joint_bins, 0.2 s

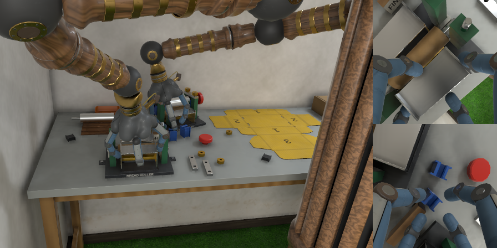R joints -22 72 -93 52 76 -94 -95, 584 257 78, -5 -30 -95, -99 16 0, 49, tips 0 -34 179, 35 0 178, 0 34 179, -35 0 179. L joints 103 89 -132 134 54 -40 122, 400 434 77, 31 -20 -93, -19 -97 14, 112, tips 0 64 179, 40 0 174, 0 -67 179, -40 0 174. Torso joints 412. Base. Camera -489 649 594, 84 -35 -41, -36 -93 6

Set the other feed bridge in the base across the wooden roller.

128 128 128 128 128 128 128 64 128 128 128 128 128 128 128 128 128 128 128 128 129 126 127 128 126 127 129 127 128 128 128 128 128 128 128 128 128 128 128 128 128 128 128 128
